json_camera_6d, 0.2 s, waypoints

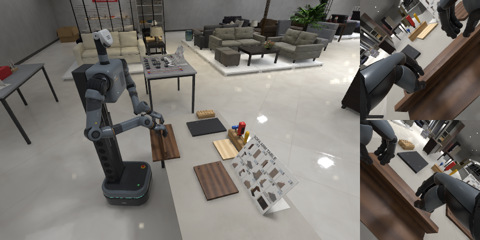R -148 122 1497, 12 80 59, 89 -35 30, 11, tips 16 33 124, 25 60 125, 6 60 124, -14 61 121. L -188 43 1642, 11 83 54, -99 8 8, 15, tips 17 -32 123, 25 -63 125, 6 -64 124, -14 -62 121. Base. Camera 1799, -1 -83 -56
{"right": {"position": [-0.148, 0.122, 1.497], "rotation": [-0.440, -0.488, 0.754, 0.891, -0.346, 0.296], "gripper": 0.011, "thumb": [0.016, 0.033, 0.124], "index": [0.025, 0.060, 0.125], "middle": [0.006, 0.060, 0.124], "ring": [-0.014, 0.061, 0.121]}, "left": {"position": [-0.188, 0.043, 1.642], "rotation": [-0.018, 0.545, -0.838, -0.994, 0.084, 0.076], "gripper": 0.015, "thumb": [0.017, -0.032, 0.123], "index": [0.025, -0.063, 0.125], "middle": [0.006, -0.064, 0.124], "ring": [-0.014, -0.062, 0.121]}, "base": [0.000, 0.000, 0.000]}

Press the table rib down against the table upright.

{"right": {"position": [-0.157, 0.137, 1.517], "rotation": [-0.439, -0.487, 0.755, 0.891, -0.347, 0.294], "gripper": 0.011, "thumb": [0.017, 0.033, 0.124], "index": [0.025, 0.061, 0.125], "middle": [0.006, 0.060, 0.124], "ring": [-0.014, 0.061, 0.121]}, "left": {"position": [-0.194, 0.048, 1.653], "rotation": [-0.046, 0.554, -0.832, -0.990, 0.083, 0.110], "gripper": 0.007, "thumb": [0.018, -0.039, 0.121], "index": [0.024, -0.057, 0.123], "middle": [0.006, -0.060, 0.123], "ring": [-0.014, -0.060, 0.121]}, "base": [0.000, 0.000, 0.000]}
